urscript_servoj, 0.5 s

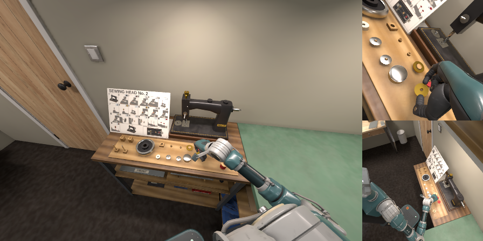R joints -11 45 -5 126 27 -68 29, 428 -252 45, 1 2 -100, 100 1 1, 15, tips 18 26 107, 18 66 108, 6 45 65, -10 42 58, -22 41 53. Torso joints 728. Base. Head -21 44. Camera 129 -34 654, 68 -25 -69, -35 -94 0
servoj([-0.1879, 0.7885, -0.0825, 2.1911, 0.4714, -1.1836, 0.5137])
rq_move(215)
set_thumb([0.018, 0.026, 0.107])
set_index([0.018, 0.066, 0.108])
set_middle([0.006, 0.045, 0.065])
set_ring([-0.010, 0.042, 0.058])
set_little([-0.022, 0.041, 0.053])
set_torso([0.728])
set_base([0.000, 0.000, 0.0000])
set_head([-0.3602, 0.7619])

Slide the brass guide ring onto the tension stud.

servoj([-0.2116, 0.8040, -0.1189, 2.1518, 0.4870, -1.1034, 0.4344])
rq_move(255)
set_thumb([0.017, 0.029, 0.105])
set_index([0.019, 0.060, 0.106])
set_middle([0.007, 0.045, 0.065])
set_little([-0.021, 0.041, 0.053])
set_base([0.000, 0.000, -0.0002])
